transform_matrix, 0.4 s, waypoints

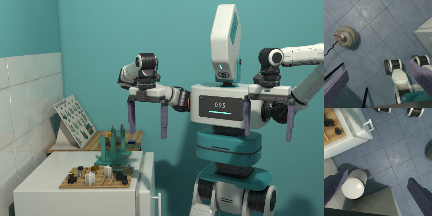R 491 -135 283, 0 0 -100, 0 100 0, 128. L 356 262 298, 0 0 -100, 0 -100 0, 128. Base. Camera 1517 587 607, -83 -53 -18, -54 84 -1
right matrix: -1.000 0.001 -0.002 0.491 0.001 1.000 0.002 -0.135 0.002 0.002 -1.000 0.283; gripper: 0.128
left matrix: 1.000 -0.002 -0.003 0.356 -0.002 -1.000 0.000 0.262 -0.003 0.000 -1.000 0.298; gripper: 0.128
base: 0.000 0.000 0.000

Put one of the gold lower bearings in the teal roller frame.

right matrix: -1.000 0.001 0.001 0.490 0.001 1.000 0.001 -0.134 -0.001 0.001 -1.000 0.283
left matrix: 1.000 -0.001 0.001 0.353 -0.001 -1.000 0.000 0.263 0.001 0.000 -1.000 0.299
base: 0.012 0.000 -0.017
